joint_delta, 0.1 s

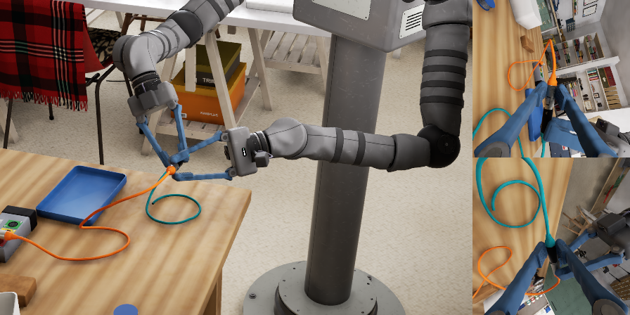R joints 51 16 -44 73 -130 86 149, 645 18 890, 12 69 -71, -67 58 45, 17. L joints 24 25 -41 98 -3 -26 -66, 685 69 909, 90 -42 -13, -8 -44 89, 17. Camera 1504 1046 1689, -61 -60 -51, -72 70 4

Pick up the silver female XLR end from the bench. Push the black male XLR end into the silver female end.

R504494502495501495500483 L501505489504508502499483
